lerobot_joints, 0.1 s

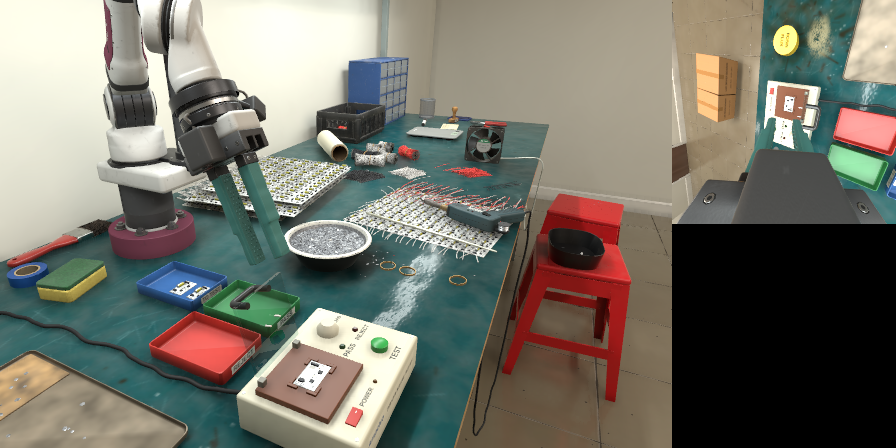R joints -58 32 86 4 44 36, 256 487 209, 8 45 -89, 3 -90 -44, 24. Camera 591 738 417, -82 -41 -40, -45 89 0
{"j1.pos": -58.1, "j2.pos": 32.0, "j3.pos": 85.7, "j4.pos": 4.0, "j5.pos": 44.2, "j6.pos": 35.6, "grip.pos": 30}

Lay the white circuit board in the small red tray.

{"j1.pos": -63.8, "j2.pos": 43.1, "j3.pos": 65.6, "j4.pos": -16.3, "j5.pos": 60.8, "j6.pos": 46.9, "grip.pos": 47}
